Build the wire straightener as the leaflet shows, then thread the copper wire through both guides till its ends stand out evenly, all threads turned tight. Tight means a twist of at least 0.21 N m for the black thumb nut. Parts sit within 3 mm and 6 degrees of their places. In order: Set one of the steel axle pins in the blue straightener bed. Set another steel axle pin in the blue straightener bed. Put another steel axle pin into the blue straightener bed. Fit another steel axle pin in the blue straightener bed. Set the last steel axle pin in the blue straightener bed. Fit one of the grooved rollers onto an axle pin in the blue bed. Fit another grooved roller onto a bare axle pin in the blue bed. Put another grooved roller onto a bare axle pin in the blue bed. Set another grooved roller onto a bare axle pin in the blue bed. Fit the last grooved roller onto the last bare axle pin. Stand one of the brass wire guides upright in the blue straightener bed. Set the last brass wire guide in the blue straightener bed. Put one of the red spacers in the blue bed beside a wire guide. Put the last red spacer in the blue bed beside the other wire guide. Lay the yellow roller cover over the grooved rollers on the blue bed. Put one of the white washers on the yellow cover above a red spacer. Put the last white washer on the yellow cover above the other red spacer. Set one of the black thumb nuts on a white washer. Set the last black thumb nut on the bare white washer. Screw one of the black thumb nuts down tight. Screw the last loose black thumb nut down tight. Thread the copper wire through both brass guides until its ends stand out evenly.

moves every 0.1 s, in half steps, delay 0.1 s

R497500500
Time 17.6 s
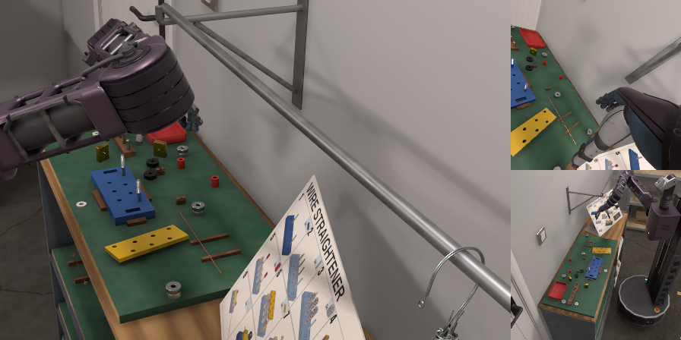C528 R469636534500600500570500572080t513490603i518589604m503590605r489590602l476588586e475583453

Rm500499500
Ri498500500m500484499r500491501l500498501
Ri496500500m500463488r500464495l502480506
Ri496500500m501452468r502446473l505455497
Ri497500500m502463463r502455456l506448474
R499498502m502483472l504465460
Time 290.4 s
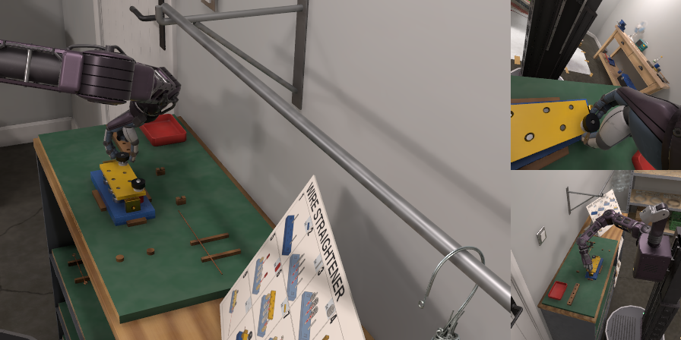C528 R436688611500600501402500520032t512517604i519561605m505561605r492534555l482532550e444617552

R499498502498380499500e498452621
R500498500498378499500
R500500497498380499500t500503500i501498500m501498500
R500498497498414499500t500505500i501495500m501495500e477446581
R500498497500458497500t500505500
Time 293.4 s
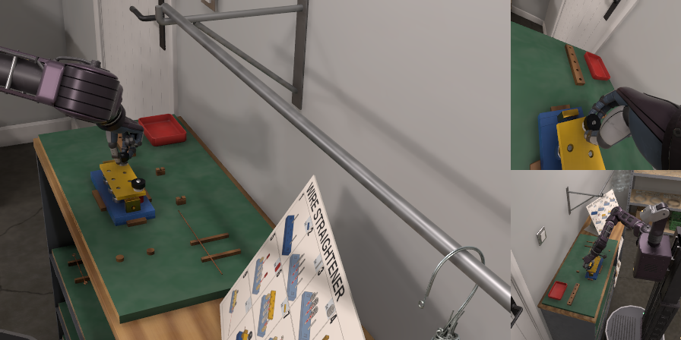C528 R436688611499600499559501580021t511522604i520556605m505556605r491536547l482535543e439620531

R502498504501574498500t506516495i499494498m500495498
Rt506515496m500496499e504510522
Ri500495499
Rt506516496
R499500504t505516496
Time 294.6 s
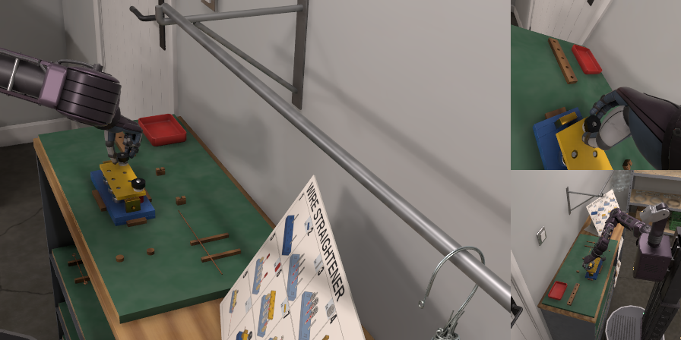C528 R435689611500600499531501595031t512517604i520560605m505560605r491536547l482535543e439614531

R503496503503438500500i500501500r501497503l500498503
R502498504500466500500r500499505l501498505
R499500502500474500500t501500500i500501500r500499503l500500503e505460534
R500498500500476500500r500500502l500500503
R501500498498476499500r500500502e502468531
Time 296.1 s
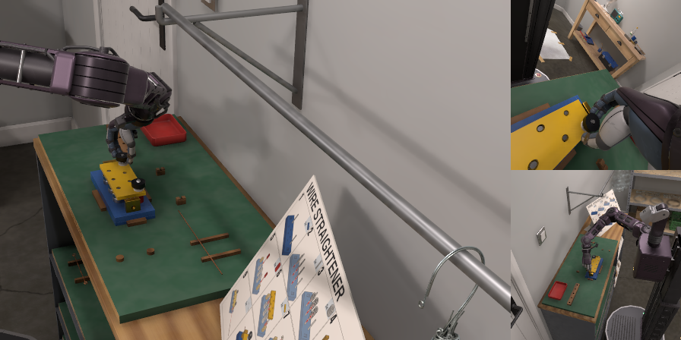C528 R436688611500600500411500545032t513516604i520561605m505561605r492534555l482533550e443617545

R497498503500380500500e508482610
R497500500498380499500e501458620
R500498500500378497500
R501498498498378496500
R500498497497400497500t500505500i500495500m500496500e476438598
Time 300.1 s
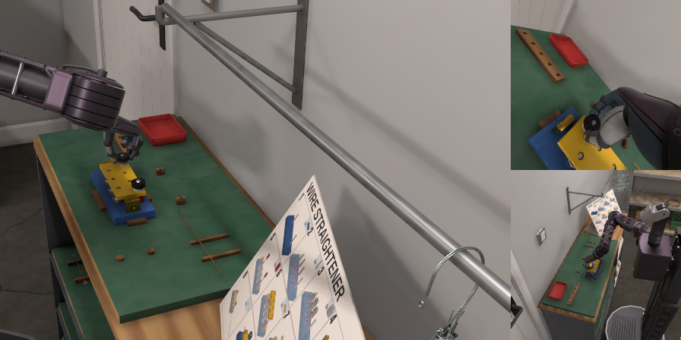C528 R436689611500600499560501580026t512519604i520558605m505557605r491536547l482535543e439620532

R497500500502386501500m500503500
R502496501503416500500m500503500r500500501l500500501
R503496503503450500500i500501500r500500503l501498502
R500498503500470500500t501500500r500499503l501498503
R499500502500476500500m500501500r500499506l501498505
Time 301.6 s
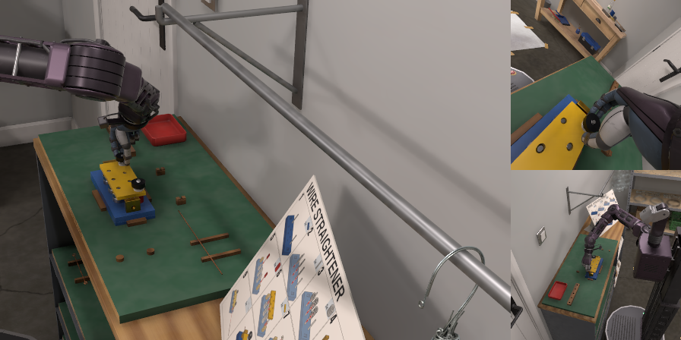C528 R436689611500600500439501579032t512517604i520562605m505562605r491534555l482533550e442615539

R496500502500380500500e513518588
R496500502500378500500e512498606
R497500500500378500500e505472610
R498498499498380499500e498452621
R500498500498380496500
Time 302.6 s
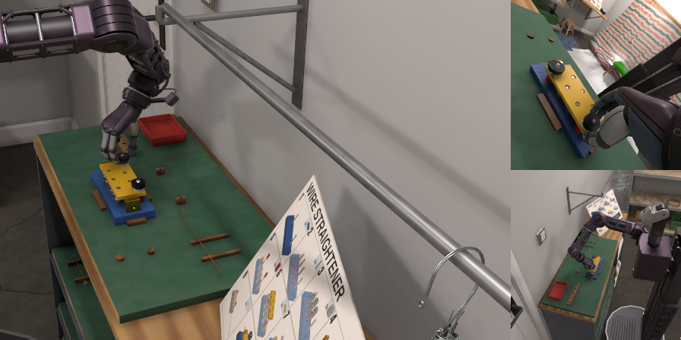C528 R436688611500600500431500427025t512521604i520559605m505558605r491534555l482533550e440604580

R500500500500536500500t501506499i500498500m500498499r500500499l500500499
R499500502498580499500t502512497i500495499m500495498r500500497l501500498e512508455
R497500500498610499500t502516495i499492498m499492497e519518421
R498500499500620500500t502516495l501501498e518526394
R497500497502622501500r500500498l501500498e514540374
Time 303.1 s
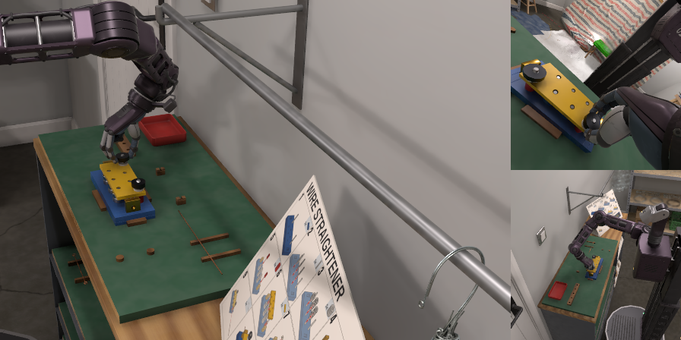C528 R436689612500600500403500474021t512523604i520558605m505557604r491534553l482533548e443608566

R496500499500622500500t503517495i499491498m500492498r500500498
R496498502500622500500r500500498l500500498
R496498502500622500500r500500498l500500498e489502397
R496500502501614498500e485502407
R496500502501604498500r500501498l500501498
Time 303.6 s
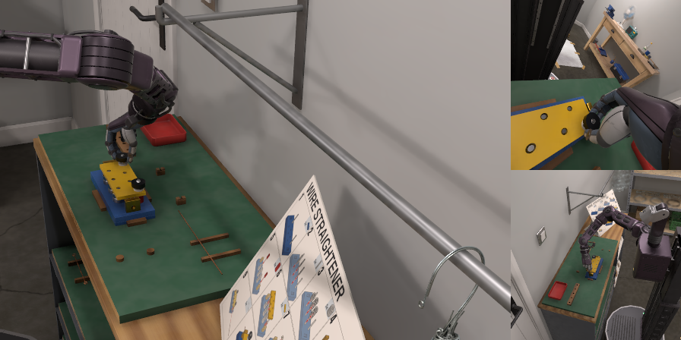C528 R436689611500600499429501570021t512523604i520557605m505556605r492534550l482533545e442611540

R497500503501590498500
R496500505502566501500
R497500503502544501500m500494498r500501498l500501499e501442530
R496500502500532500500
R495500503500528500500t503517495i499494499m500495499e498502493
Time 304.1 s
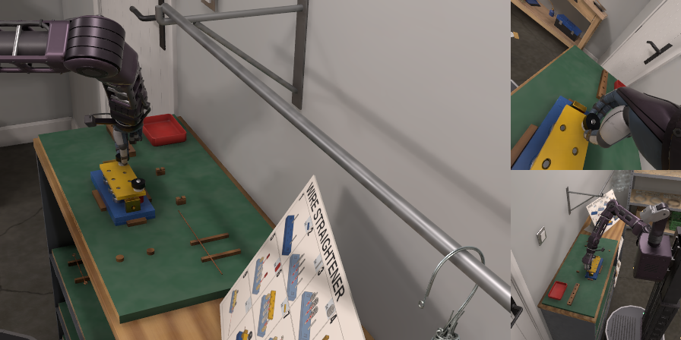C528 R436689611500600500482500598021t512522604i520557605m505555604r492535548l482534543e441599541

R495500503500530500500e496536465
R496500505500530500500t504516496i499495499m500496499r500501500
R497500503500530500500t505515496i499496499
R497500503498538499500t506513496m500496498
R496502505498568499500t506512497i500497499m500497499
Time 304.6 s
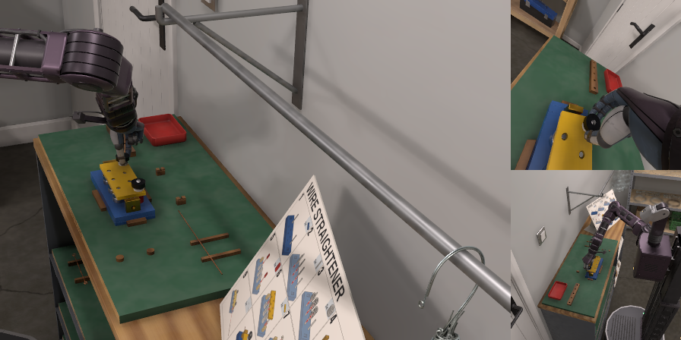C528 R436689611499600500508500600021t510522604i519556605m505555605r492536547l482535543e440609532

R497502503498600499500e491584486
R500500503500618497500t506516496i500497499e502568523
R499498504500612497500t506519495i499494499m500495498e512546550
R499498504503572497500t505520494i499493498m500494498
hold
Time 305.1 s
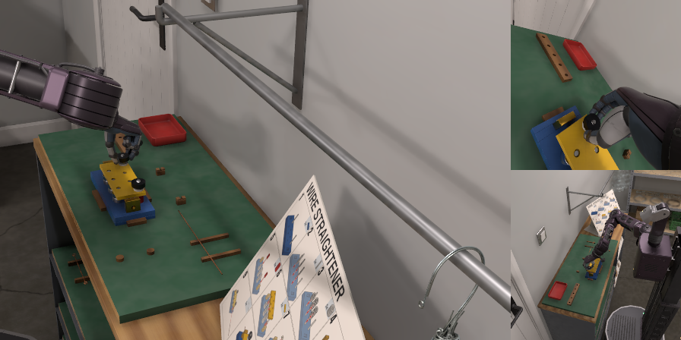C528 R436689611499600500579501562021t511522604i519557605m505556605r492536547l482535543e440624536

Rt506518495
R500500506498500499500t506517495i499494499m500495498
Rt505516496i499495499
R500500506498498499500t502508498i500497499m500498499
R500500506498496499500t499500500i501500500m500501500
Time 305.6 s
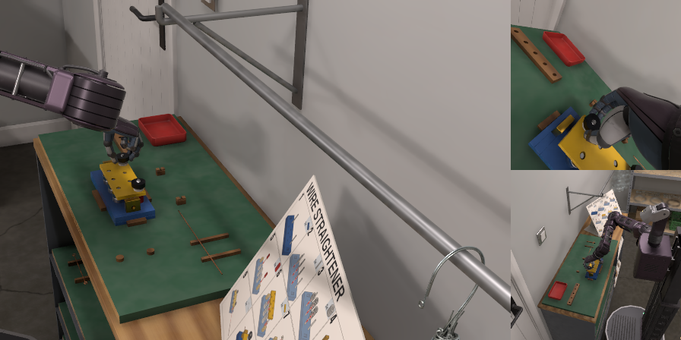C528 R436689611500600500582500558022t511522604i519557605m504555605r492536547l482535543e440624537

R499500504498468499500t500498500i500503500m500503500
R499500504497424500500t500497500i500505500m500505500e493464457
R500502500497392500500t501498500i500504500
R498500499499380502500i500501500m500502500e503418487
R499498502503400500500
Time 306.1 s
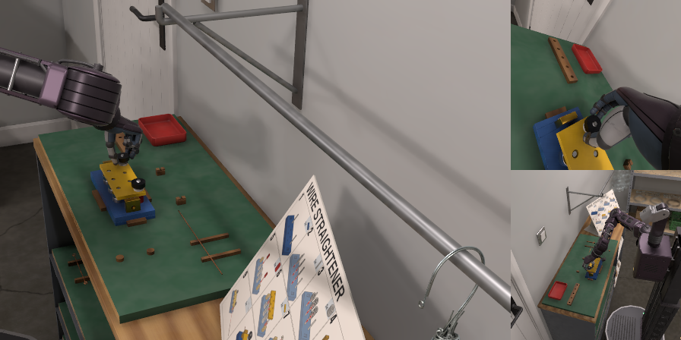C528 R436689611500600498540502591030t511518604i520561605m504560605r492536547l482535543e439614531

R503494503503440500500t501499500m500501500r500499502l500500501
R500498503500466500500i500501500r500498503l500499503
R499498502500474500500
R497500500500476500500t501500500m501501500r500498503l501498503
R500500500500476500500r500498503l501498503e504466535
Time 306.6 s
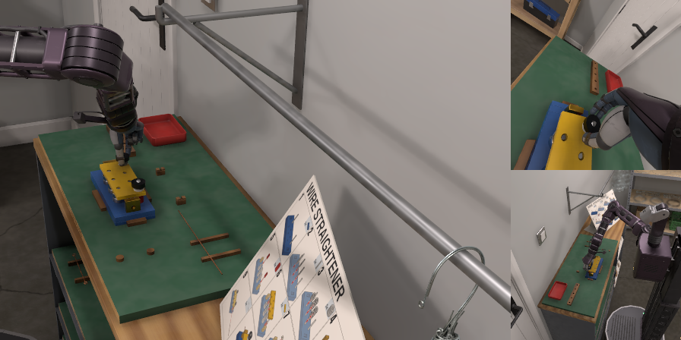C528 R436689611500600500495500600031t511517604i520561605m504561605r492534550l482534545e441600539

R500500500498476499500e501488517
R500500503498478499500t501500500r500500502
R497500500500476500500l500500501
R497498500500474500500r500500501
R496500499500454500500r500500501l500500501
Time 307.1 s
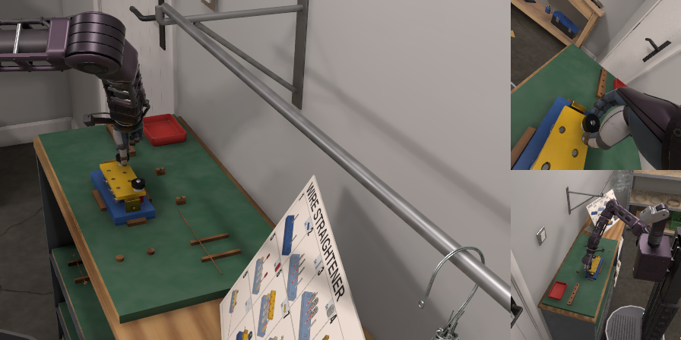C528 R436689611500600500473500596032t513517604i520561605m505562605r492533553l482532548e441604537

R497500500500428500500r500500501
R497500500500406500500
R499498502500392500500r500501501l500501501
R497498503500384500500e512528577
R496498502500380500500e512508596
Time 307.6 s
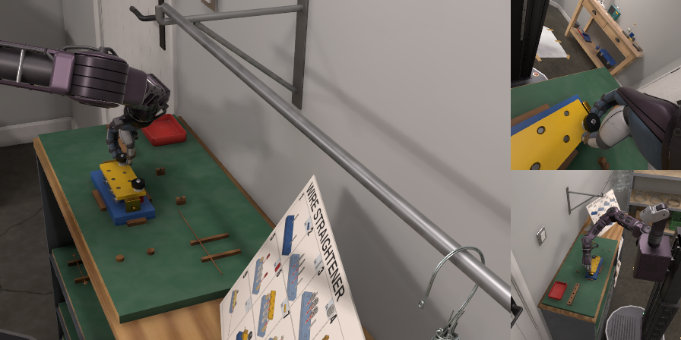C528 R436689611501600500418501557032t513517604i520561605m505562605r492533555l482532549e443617545

R496500502500380500500e509486609
R497500500500380500500e503462619
R500498500498380499500e494448619
R501498498500378497500
R500500497500392497500t500505500i500496500m500496500e477446602
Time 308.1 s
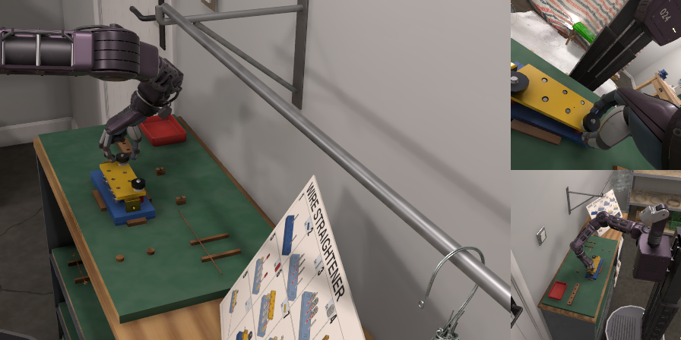C528 R436689612499600501409500459032t513517604i520561605m505562605r492534555l482533550e442609572

R500500497498436499500
hold
Rt500499500i500501500m500501500
R500498500500516497500t500505499i500498500m500498500
R499498502500558497500t501513497i499494499m500495499r500500498l500500498e508498470
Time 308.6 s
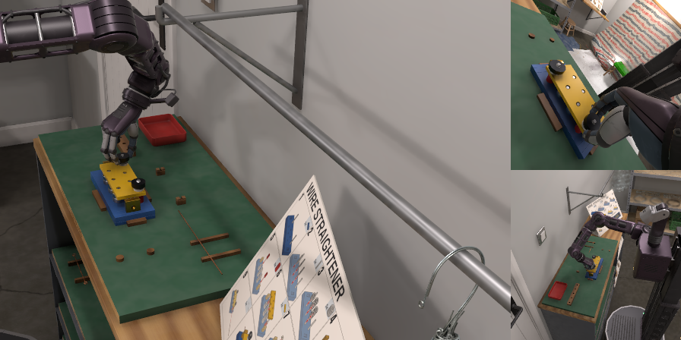C528 R436689611499600501431500428026t512520604i520560605m505559605r492534555l482533550e440605579

R497500500500598500500t502519494i499491498m500491497l501500498
R498500499500616500500t502517495r500500497e520528404
R497500500500620500500t503517494i499490497m499491497l501501498e517540383
R496500499500622500500t503517495r500500498
R497500500500620500500r500500498l500500498
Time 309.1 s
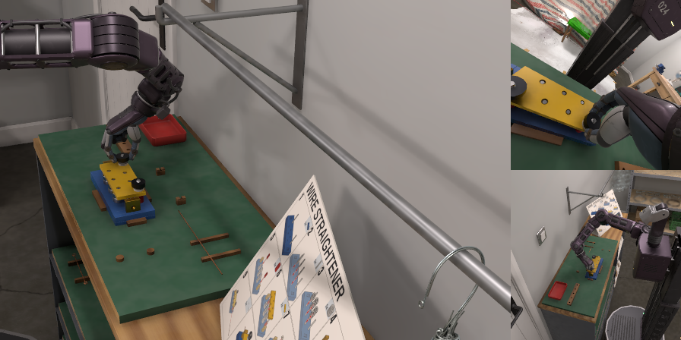C528 R436689611501600500401501516021t512524604i520558605m505557604r492534552l483534547e444610557

R496500502500620500500r500500498l500500498
R496500502501616498500
R496500502501608498500t503518494m500494498r500500498l500500498
R497500503501598498500e488484447
R496500505502578501500
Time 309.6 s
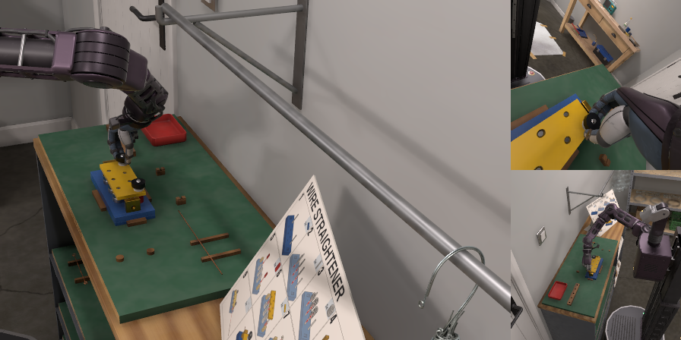C528 R436689611501600499450501587021t512523604i520557605m505556604r492534549l482533545e442605539

R497498503502554501500r499501499l500501499
R499498504500536500500e501450530
R496500505500530500500
R495500503500528500500e498522475
R496500505500530500500t505519495i499493499r500501499l500501499
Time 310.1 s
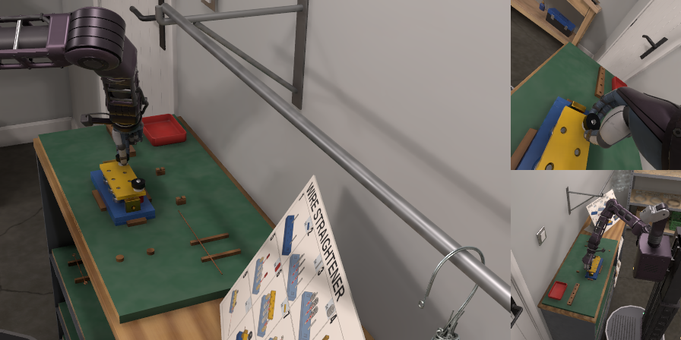C528 R436689611500600500489500599021t510522604i520556604m505555604r491535548l482534543e441601539

R499500504500530497500
R499498504500532497500
R497500503498552499500t507517495i499495499m501496499r500501499
R497502503498584499500t506515496i499496499m501497499e489576480
R500500503500612497500t507513497i499497499m500498500
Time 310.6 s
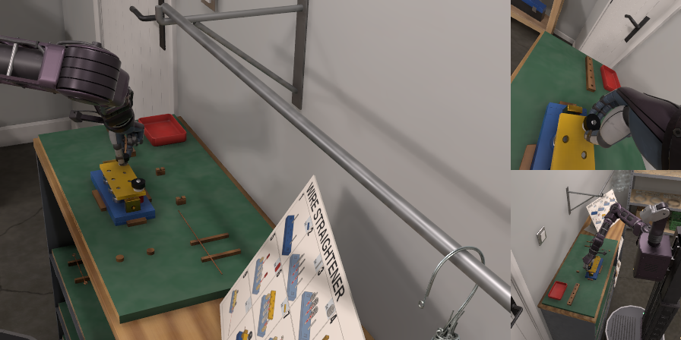C528 R436689611499600499524501597021t510522604i520556605m505556605r492536547l482535543e439616530

R499500504500622497500t506511497m500498499e509558542
R500500506501594498500
R500500506500548497500
R500500506500514497500t506515496i499494499m500496499
Rt506519494i499493498m500495498
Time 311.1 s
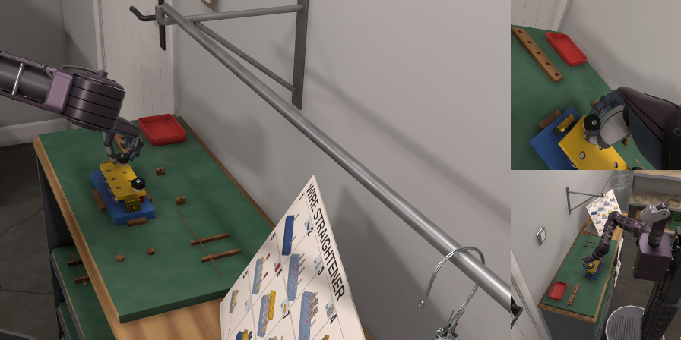C528 R436689611499600500582501558022t512522604i519557605m505556605r492536547l482535542e440624536

Rt506520494i499492498m500494498
Rt504515496i499494498m500496498
R500498506498498499500t501504500i500499500m500499500
R500498506498486499500t500498500i500502500m500502500
R500500506498446499500t500496500i500504500m500504500e495474469
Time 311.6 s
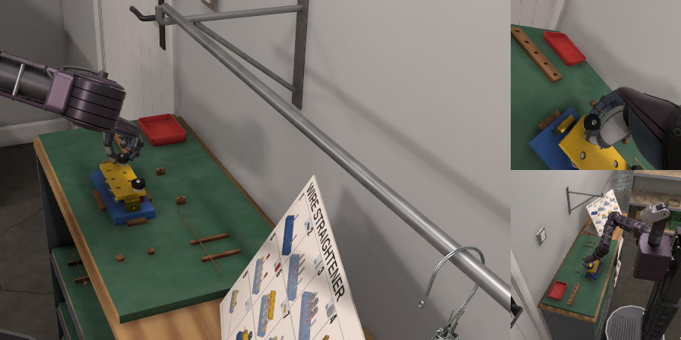C528 R436689611499600500578501563025t511520604i519558605m505557605r492536547l482535542e440624536

R500502503498406499500i500504500m500504500
R498502499500384500500e495436466
R498500499500386500500
R503496503501420498500t501499500r500499502l500499502
R503496505501454498500m500501500r500499503
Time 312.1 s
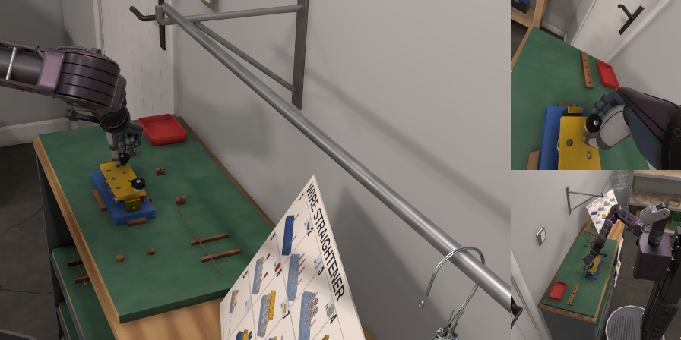C528 R436689611500600500507500600031t512517604i519561605m505560605r492535548l482535543e440609533

R500498503500472500500r500497504l501498505
R497500500500476500500r500498503
R498500499500476500500r500498503e505450546
R500500500498476499500i501501500r500500502l500500503e503464537
R502498501498478499500r500500502l500500501e501494511
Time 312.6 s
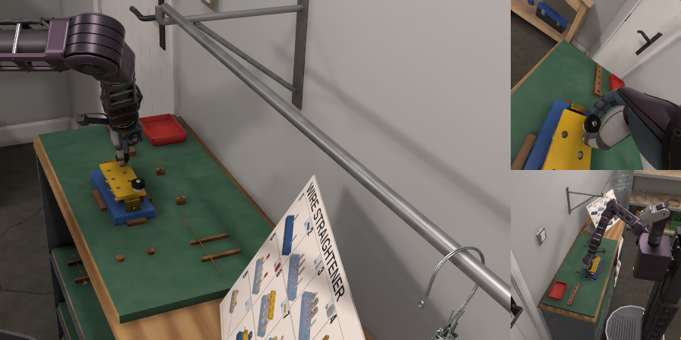C528 R436689611500600500487500599032t512517604i519561605m505561605r492533552l482533548e441598541

R499500502500476500500l500500502
R497500500500476500500r500500502
R497500500500468500500
R497500500498446499500
R497500500500420500500r500501501
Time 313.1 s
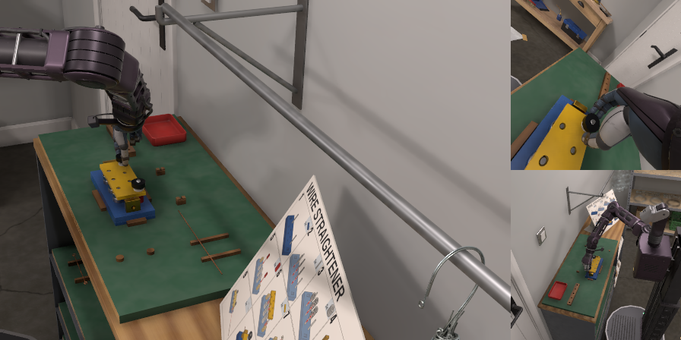C528 R436689611501600499461501592032t512517604i520562605m505561605r492533555l482533550e441609536

R497498500502400501500
R496498502502388501500
R496500502500382500500e513520586
R497500500498378499500e511500603
R497500500498378499500e507472614
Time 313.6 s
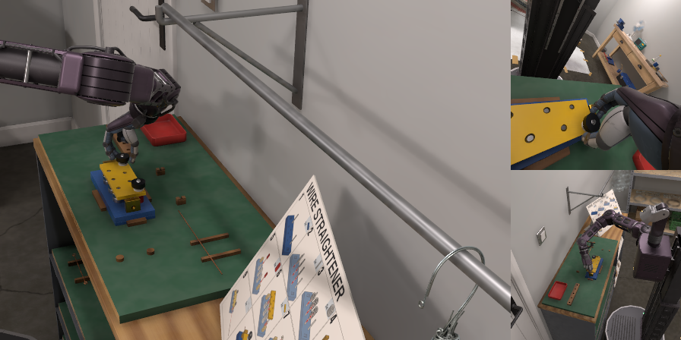C528 R436689611500600501402500522032t512517604i520562605m505561605r492534555l482533550e443617552

R497500500498380499500e500452622
R500498500498378499500e487444621
R501496498500380497500t500501500i500499500e478438614
R501498498500408497500t500505500i500495500m501496500e479452579
hold
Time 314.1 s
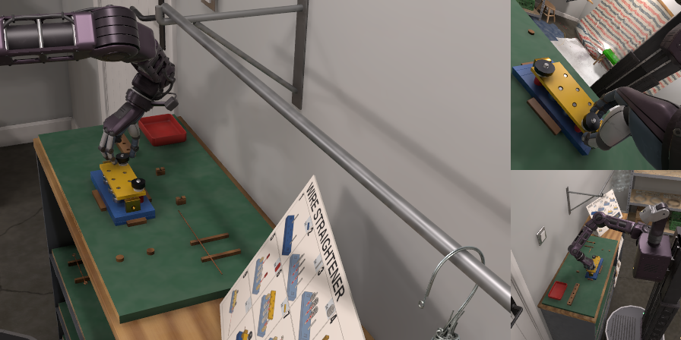C528 R436689612499600501428500431030t512518604i520561605m505561605r492534555l482533550e441605579

R500498497498490499500i500495500
R501498498498502499500t501500500i500499500m500501500
R500500500498530499500t501506498i499497499m500498499r500500499
R499500502498576499500t502513496i499494498m499494498r500500497l500500498e511504457
R499500502500610500500t502518495i499491498m499492498e519518424
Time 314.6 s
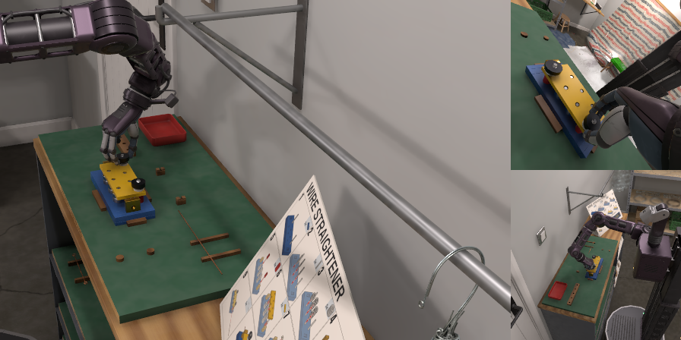C528 R436689612500600500417500445023t512523604i520558605m505558604r492534554l482533550e441605576

R498500499500620500500t502516496i499491498l501500498e520530398
R496500499500620500500t502516496i498489498m500493498r500500498l501500498e515540376
R496500499501620498500t503516495i498489497m500493498r500500498
R497500500501620498500t504517495r500500498l500500498
R499498502501620498500r500500498l500500498e490502396
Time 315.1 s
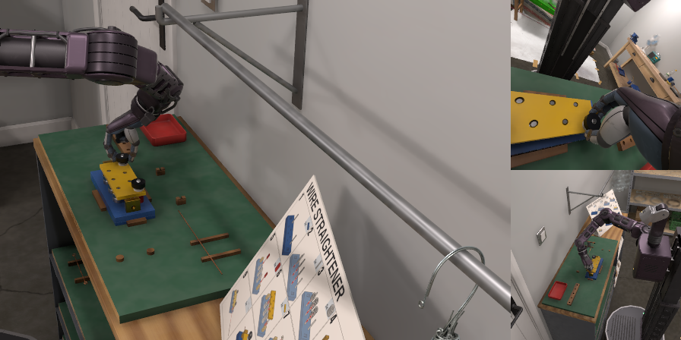C528 R436689611501600499415501552021t511523604i520557605m505556604r492534551l482533546e444611550

R497500503502614501500
R499500502502604501500r500500498l500500498e487482441
R497500503500592500500t503516496i499492498m500495499r500501498
R496500505500570500500t503516495l500501499
R497500503501548498500l500501499e500444527
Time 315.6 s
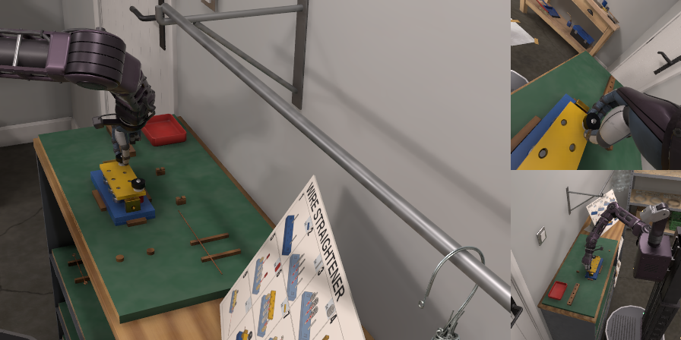C528 R436689611501600499476501597021t511522604i520556605m505555605r492534548l482534544e442602540

R496500502500534500500t503515496m500496499r499501499
R495500503500530503500t503514497i499494499m500497499l500501499e498502490
R496500505500530503500t504513497e496536465
R497500503500530500500t505512497i499496499m500498499r500501499
R497500503500532497500t506511497i499497499m500499499
